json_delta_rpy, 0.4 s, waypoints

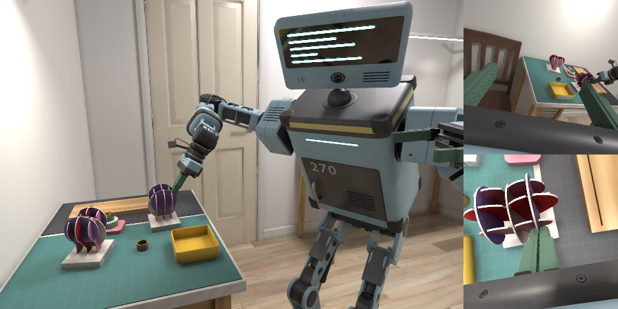R 509 -373 900, 51 -21 -84, -37 -93 0, 1. L 410 286 1117, 74 -67 -7, -66 -74 10, 110. Base. Camera 992 419 1205, -67 -71 -20, -72 69 -1

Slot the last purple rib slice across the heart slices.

{"right": {"position": {"x": 0.0, "y": 0.0, "z": -2.8}, "grip": 0.00}, "base": {"forward": 0.0, "left": -0.1, "turn_left": 0.0}}
